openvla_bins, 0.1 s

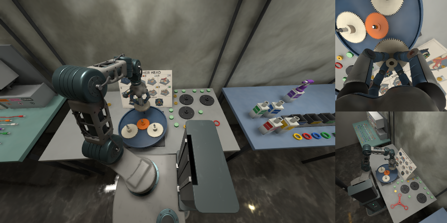R -178 -65 763, 0 62 78, -23 -76 61, 23, tips 0 -20 156, 22 0 157, 0 22 157, -20 0 157. Base. Head -90 52. Camera 744, 0 -62 -79

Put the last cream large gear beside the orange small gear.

128 129 129 128 128 128 13 128 128 128 128 128 128 128 128 128 128 128 128 128 128 128 128 128
